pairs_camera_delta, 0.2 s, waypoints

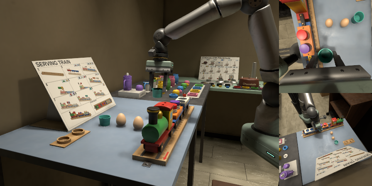R 79 -17 944, -8 100 4, -91 -9 40, 49. Camera 318, 1 -98 -20

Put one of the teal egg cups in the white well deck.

position x=+50 y=-16 z=+28 rotation rx=+0.2 ry=+0.1 rz=-0.4 grip=-3
